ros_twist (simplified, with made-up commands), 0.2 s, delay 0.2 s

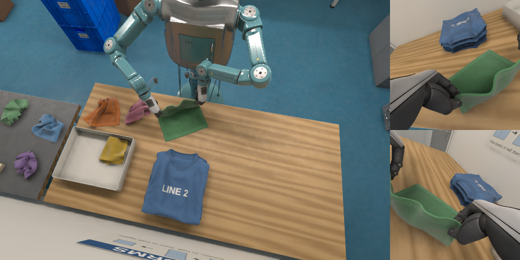R 475 -151 890, -19 12 -97, 83 55 -9, 0, tips 17 45 122, 22 55 125, 3 50 123. L 364 46 897, -14 -33 -93, -84 -46 29, 0, tips 14 -45 123, 22 -57 126, 5 -49 123. Base. Camera 971 168 1982, -36 -8 -93, -20 98 -1

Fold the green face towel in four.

right_twist: {linear: {x: 0.078, y: 0.049, z: -0.025}, angular: {x: -0.07, y: 0.13, z: 0.01}}
right_gripper: {position: 0.000}
right_thumb: {thumb_x: 0.000, thumb_y: 0.000, thumb_z: 0.000}
right_index: {index_x: 0.000, index_y: 0.000, index_z: 0.000}
right_middle: {middle_x: 0.000, middle_y: 0.000, middle_z: 0.000}
left_twist: {linear: {x: 0.076, y: 0.046, z: -0.028}, angular: {x: -0.04, y: 0.06, z: -0.01}}
left_gripper: {position: 0.000}
left_thumb: {thumb_x: 0.000, thumb_y: 0.000, thumb_z: 0.000}
left_index: {index_x: 0.000, index_y: 0.000, index_z: 0.000}
left_middle: {middle_x: 0.000, middle_y: 0.000, middle_z: 0.000}
cmd_vel: {linear: {x: 0.000, y: 0.000}, angular: {z: 0.00}}
